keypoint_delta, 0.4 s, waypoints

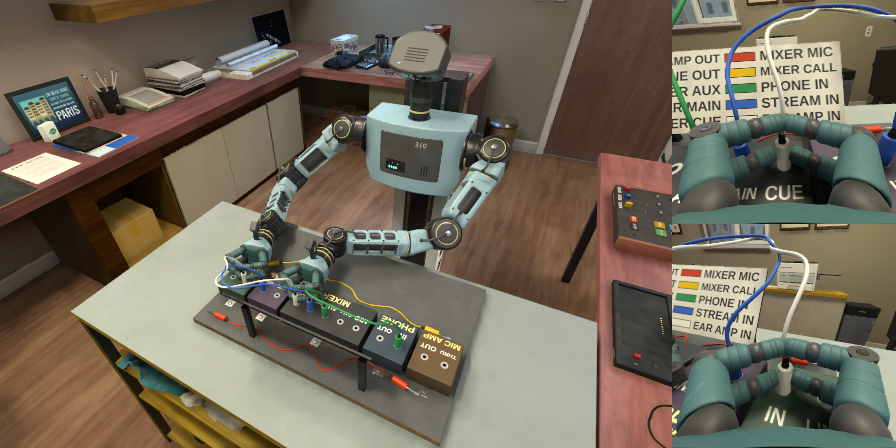R -273 680 675, -24 2 -97, -97 -6 23, 0, tips 19 -5 107, 19 6 107, -19 12 107, -19 -12 107. L -137 679 601, -48 3 -88, -87 6 48, 0, tips 19 5 107, 19 -6 107, -19 -13 108, -19 11 108. Base. Camera 777, -3 61 79, 100 4 0

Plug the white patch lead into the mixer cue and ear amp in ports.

R500499506525501494477498506t500485503i500516503m500508503r500490503 L503500505479501511523498487t500515503i500485501m500492502r500510502 B500500500
